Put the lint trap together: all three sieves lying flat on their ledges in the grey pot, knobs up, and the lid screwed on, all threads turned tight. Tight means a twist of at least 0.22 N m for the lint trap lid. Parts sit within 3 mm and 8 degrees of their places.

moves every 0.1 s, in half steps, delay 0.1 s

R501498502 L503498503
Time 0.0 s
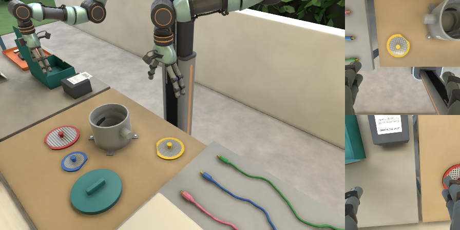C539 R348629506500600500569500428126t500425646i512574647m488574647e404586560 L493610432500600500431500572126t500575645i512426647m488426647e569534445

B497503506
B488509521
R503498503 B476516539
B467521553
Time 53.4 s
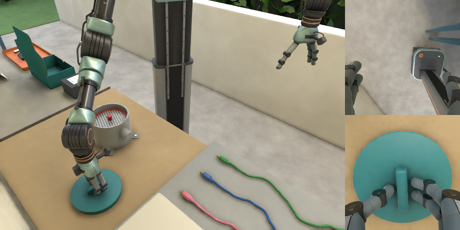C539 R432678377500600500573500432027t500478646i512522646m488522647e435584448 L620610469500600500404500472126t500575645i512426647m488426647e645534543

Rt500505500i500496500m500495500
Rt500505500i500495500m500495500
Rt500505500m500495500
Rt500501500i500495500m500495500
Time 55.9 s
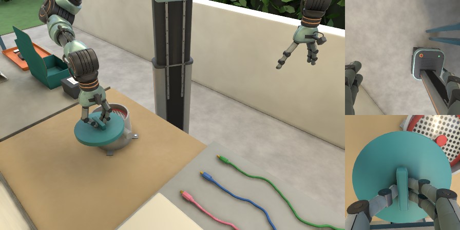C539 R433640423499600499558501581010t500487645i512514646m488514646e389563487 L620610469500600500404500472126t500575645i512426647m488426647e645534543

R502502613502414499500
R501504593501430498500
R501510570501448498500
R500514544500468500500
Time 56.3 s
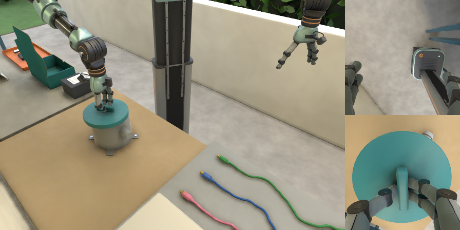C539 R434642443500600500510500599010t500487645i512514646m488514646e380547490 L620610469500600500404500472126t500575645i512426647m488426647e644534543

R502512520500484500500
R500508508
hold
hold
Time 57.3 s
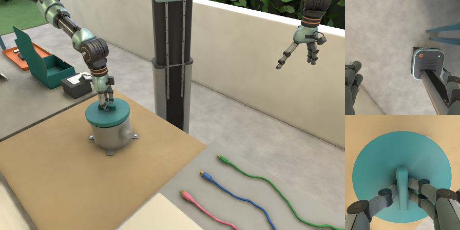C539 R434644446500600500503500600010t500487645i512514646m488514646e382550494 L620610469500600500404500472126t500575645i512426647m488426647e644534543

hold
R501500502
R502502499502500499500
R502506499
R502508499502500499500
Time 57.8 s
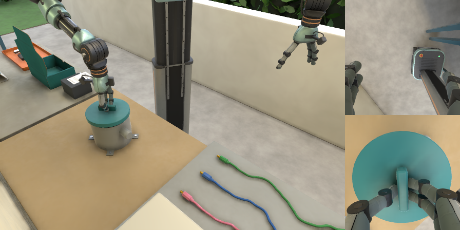C539 R434645445501600501504499600010t500487645i512514646m488514646e383552496 L620610469500600500404500472126t500575645i512426647m488426647e644534543

R500510500502500499500
R501512502
R501510502
R501506502500504500500
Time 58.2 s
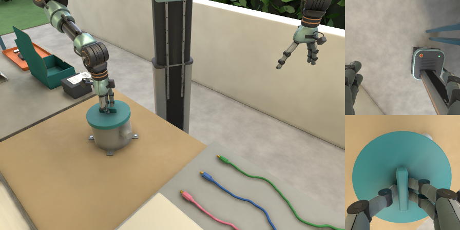C539 R434647445501600502503498600010t500487645i512514646m488514646e386557499 L620610469500600500404500472126t500575645i512426647m488426647e644534543

R500500500500522500500
R498500501500546500500
R498500501498576501500
R498500501500596500500
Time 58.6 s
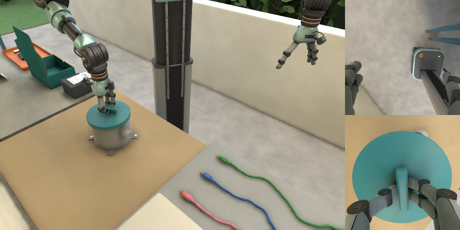C539 R434647445501600501534498594010t500487645i512514646m488514646e386557499 L620610469500600500404500472126t500575645i512426647m488426647e644534543

R498500501500608500500
R498500501500610500500
R498500501500612500500
R498500501500612500500
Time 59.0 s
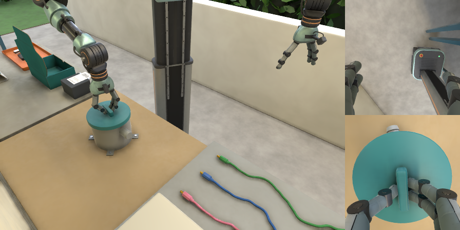C539 R434648445502600500590498544010t500487645i512514646m488514646e385555499 L620610469500600500404500472126t500575645i512426647m488426647e644534543

R499500502498612501500
R499500502498612501500
R499500502500610500500
R499500502500612500500
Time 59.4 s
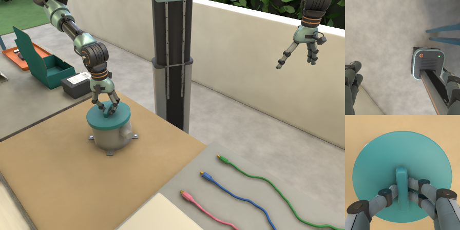C539 R434648445501600498594498467010t500487645i512514646m488514646e385555500 L620610469500600500404500472126t500575645i512426647m488426647e644534543

R499500502500610500500
R499500502499612498500
R499500502499612498500
R499500502500610500500
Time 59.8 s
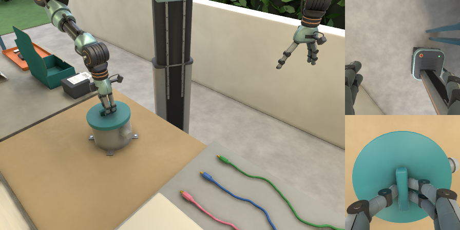C539 R434648446500600498542498410010t500487645i512514646m488514646e385556500 L620610469500600500404500472126t500575645i512426647m488426647e644534543

R501500502500610500500
R501500502500612500500
R501500502500612500500
R501500502500610500500
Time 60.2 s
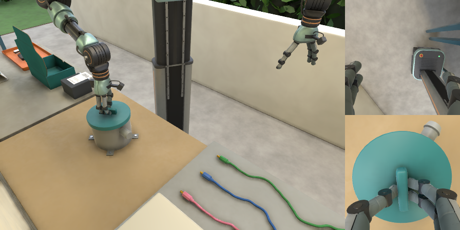C539 R434648446498600498466498406010t500487645i512514646m488514646e387558502 L620610469500600500404500472126t500575645i512426647m488426647e644534543

R501500502500612500500
R501500502500612500500
R501500502500612500500
R500500500500610500500
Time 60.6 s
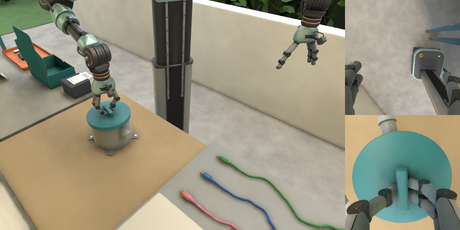C539 R434648446498600500409498459010t500487645i512514646m488514646e388560502 L620610469500600500404500472126t500575645i512426647m488426647e644534543

R500500500500610500500
R500500500498606501500
R500500500498590501500
R500500500499566498500
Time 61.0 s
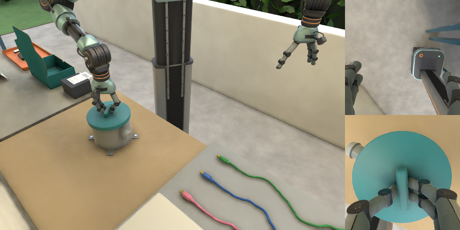C539 R434648446498600501405498530010t500487645i512514646m488514646e389561502 L620610469500600500404500472126t500575645i512426647m488426647e644534543

R498500501499536498500t500520491i500483493
R499500502500512500500
hold
hold
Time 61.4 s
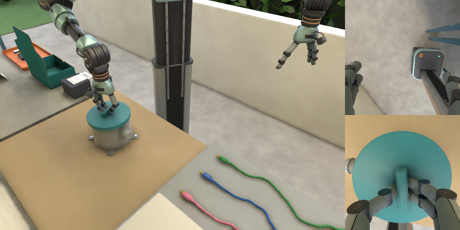C539 R434648446499600502411498545010t500487645i512514646m488514646e388560502 L620610469500600500404500472126t500575645i512426647m488426647e644534543

Rt500515493i500488495m500487495
Rt500505498i500496499m500495499
Rt500499500i500501500m500501500
Rt500498500i500502500m500502500
Rt500497500i500503500m500503500
Rt500496500i500504500m500504500
Rt500487500i500512500m500511500
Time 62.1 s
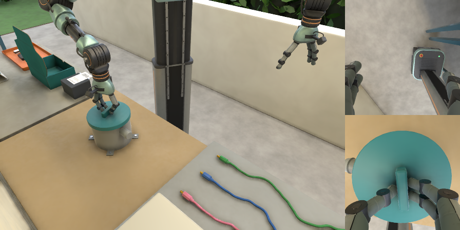C539 R434648446499600502410498545017t500483646i512516646m488517647e388560502 L620610469500600500404500472126t500575645i512426647m488426647e644534543

Rt500481500i500519500m500519500
Rt500476500i500525500m500524500
Rt500478500i500523500m500523500
hold
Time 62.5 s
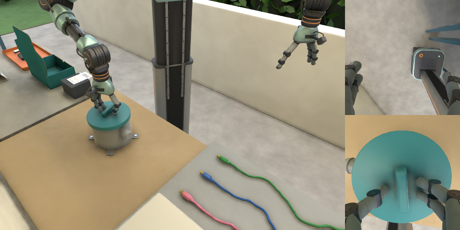C539 R434648446499600502410498545060t500461646i512538647m488537647e388560502 L620610469500600500404500472126t500575645i512426647m488426647e644534543

hold
hold
hold
R500498500500498500500
R498498501498478499500
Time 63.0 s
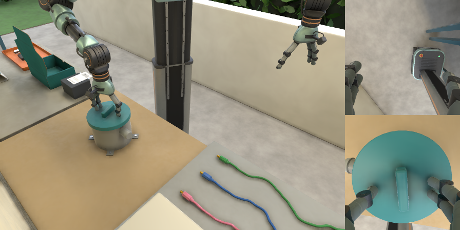C539 R434648446499600502410498544081t500451646i512549647m488549647e388560502 L620610469500600500404500472126t500575645i512426647m488426647e644534543

R498498501497454497500
R496498501497426497500
R498498501499406498500
R499498502500392500500
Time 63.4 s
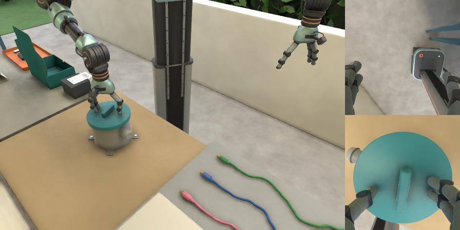C539 R434648446500600500400500507081t500451646i512549647m488549647e386557501 L620610469500600500404500472126t500575645i512426647m488426647e644534543

R500498500500390500500
R500500500500390500500
R498500501500390500500
R499500502500390500500
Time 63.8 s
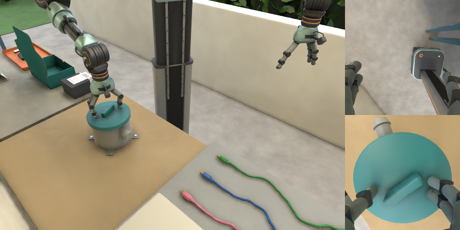C539 R434648445500600500424500435081t500451646i512549647m488549647e387558501 L620610469500600500404500472126t500575645i512426647m488426647e644534543

R499498502500388500500
R501498502500390500500
R501498502500390500500
R500500500500390500500
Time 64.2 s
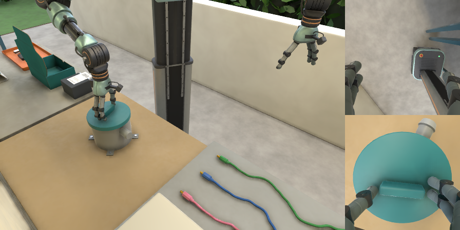C539 R434648446500600500492500400081t500451646i512549647m488549647e387558501 L620610469500600500404500472126t500575645i512426647m488426647e644534543

R498500501500390500500
R499500502500388500500
R499498502500388500500
R500498500500390500500
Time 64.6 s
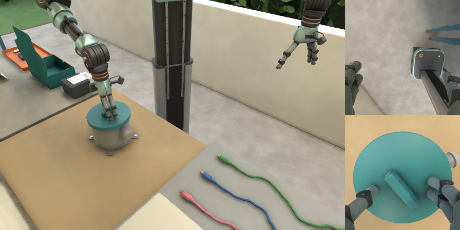C539 R434648446500600500565500424081t500451646i512549647m488549647e387558501 L620610469500600500404500472126t500575645i512426647m488426647e644534543

R498498501500390500500
R499500502500392500500
R499500502500390500500
R500500500500388500500
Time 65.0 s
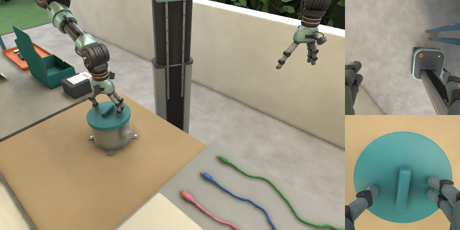C539 R434648446500600500600500493081t500451646i512549647m488549647e387558501 L620610469500600500404500472126t500575645i512426647m488426647e644534543

R500498500500392500500
R501498502500390500500
R499498502500392500500
R499500502500410500500
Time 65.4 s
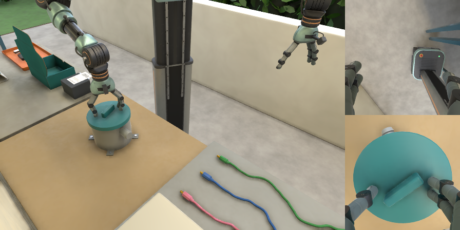C539 R434648446500600500576500565081t500451646i512549647m488549647e387557501 L620610469500600500404500472126t500575645i512426647m488426647e644534543

R498500501500436500500
R500498500500466500500
R500498500
R501498502500498500500
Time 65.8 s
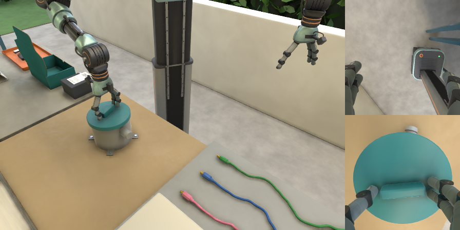C539 R434648445500600500545500589081t500451646i512549647m488549647e387558501 L620610469500600500404500472126t500575645i512426647m488426647e644534543

R499500502
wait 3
Rt500506500i500495500m500496500
hold
Ri500495500
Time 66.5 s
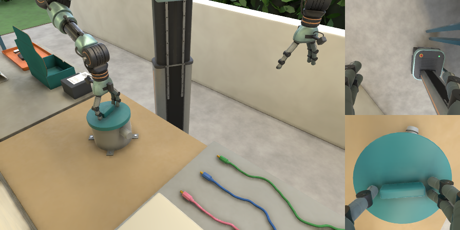C539 R434648446500600500545500589077t500453646i512547647m488547647e387558501 L620610469500600500404500472126t500575645i512426647m488426647e644534543

Ri500495500m500496500
Ri500495500m500496500
Rt500503500i500495500m500496500
Rt500504500i500495500m500495500
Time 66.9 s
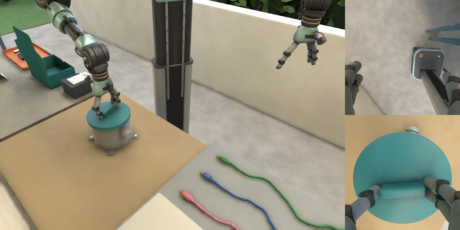C539 R434648446500600500545500589068t500456646i512541647m488542647e387558501 L620610469500600500404500472126t500575645i512426647m488426647e644534543

Rt500499500i500500499m500495500
Ri500501500m500500499
Rt500508499i500494500m500495499
Rt500518497i500486499m500488498
Rt500524495i500481497m500482497
R500498500500512500500
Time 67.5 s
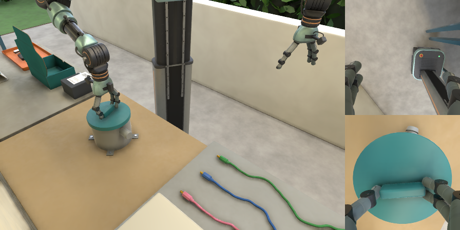C539 R434648446500600500545500589064t500459645i512539647m488539646e387558501 L620610469500600500404500472126t500575645i512426647m488426647e644534543

R500498500500534500500t500524495i500480497m500481497
R501498502498562501500
R501498502498588501500
R500498500500606500500
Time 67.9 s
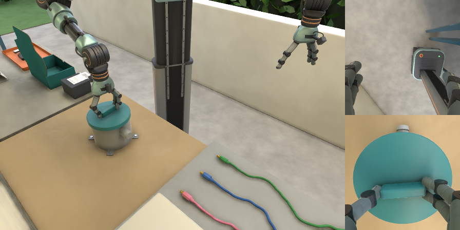C539 R434648446500600500576500565063t500459645i512539646m488538646e387558501 L620610469500600500404500472126t500575645i512426647m488426647e644534543

R500498500500612500500
R500498500498610501500
R499498502498612501500
R498498501500610500500
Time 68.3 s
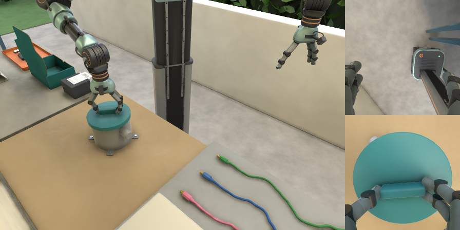C539 R434648446500600500600500491063t500459645i512539647m488538646e387558501 L620610469500600500404500472126t500575645i512426647m488426647e644534543

R500500500500614500500
R500498500500616500500
R499498502500612500500
R501500502500612500500m500485497
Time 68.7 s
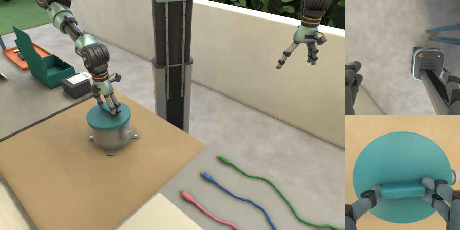C539 R434649446500600500562500422060t500459645i512540647m488532646e387558501 L620610469500600500404500472126t500575645i512426647m488426647e644534543

R500500500500612500500i500478496m500492499
R500498500500612500500
R500498500500612500500
R500500500500614500500
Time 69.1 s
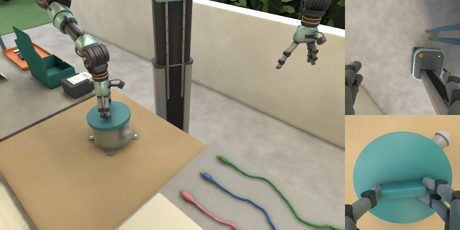C539 R434649446500600500487500401060t500459645i512540647m488532646e387558501 L620610469500600500404500472126t500575645i512426647m488426647e644534543

R500500500500612500500
R500500500500604500500
R500500500500588500500
R498498501500574500500
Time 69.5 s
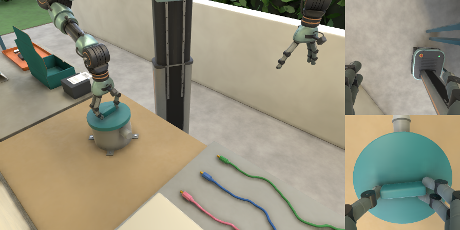C539 R434649446500600499424499435060t500460645i512540647m488532646e388559502 L620610469500600500404500472126t500575645i512426647m488426647e644534543

R498498501502564499500
R498500501502556499500
R498500501500552500500
R498498501500546500500
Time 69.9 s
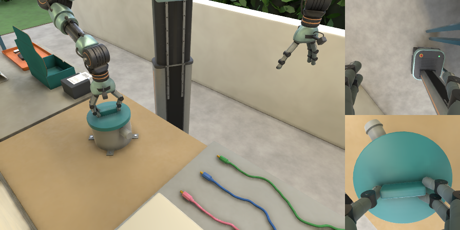C539 R434649446500600500404500472060t500459645i512540647m488532646e388559502 L620610469500600500404500472126t500575645i512426647m488426647e644534543

R498498501500542500500
R498500501500538500500
R498500501499536498500
R498498501499526498500
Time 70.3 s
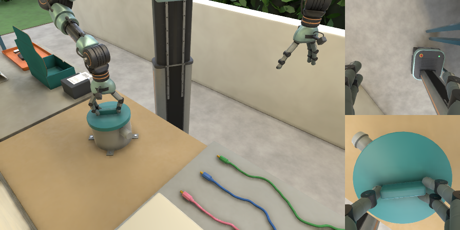C539 R434649446500600500400500499059t500460645i512540647m488532646e388559502 L620610469500600500404500472126t500575645i512426647m488426647e644534543

hold
R498500501500504500500
hold
Rm500496499
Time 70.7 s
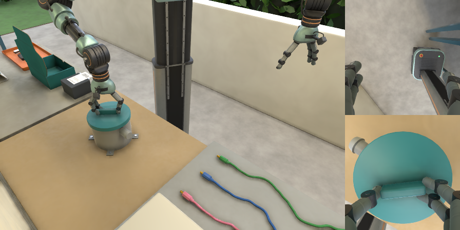C539 R434649446500600500400500505058t500460645i512540647m488530646e388559502 L620610469500600500404500472126t500575645i512426647m488426647e644534543

Rt500512499i500488499m500498500
Rt500499500i500499500m500501500
Rt500498500i500501500m500502500
Rt500498500i500503500m500503500
Rt500497500i500504500m500505500
Rt500493500i500507500m500514500
Rt500492500m500520500
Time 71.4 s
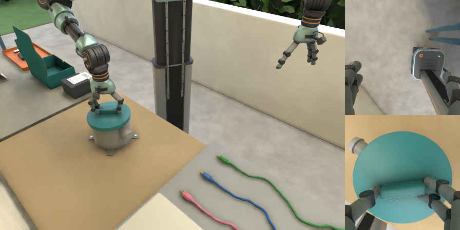C539 R434649446500600500400500505066t500455645i512544647m488532646e388559502 L620610469500600500404500472126t500575645i512426647m488426647e644534543

Rt500496500i500503500m500520500
Rm500511500
Rt500501500m500501500
R501492502m500496501
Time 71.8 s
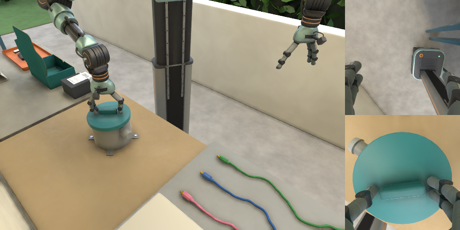C539 R434649445500600500400500505083t500450645i512548647m488552646e388559502 L620610469500600500404500472126t500575645i512426647m488426647e644534543

R501484502
R504472501
R510458497m500499500
R526448495
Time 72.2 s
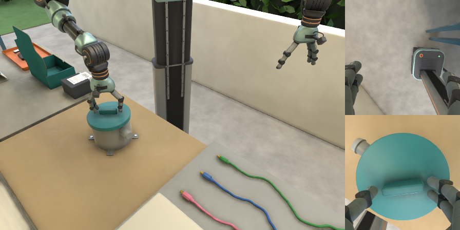C539 R435645445500600500400500505080t500451645i512548647m488548647e383553496 L620610469500600500404500472126t500575645i512426647m488426647e644534543

R542444493
R553444489
R561444487500498500500
R561450489
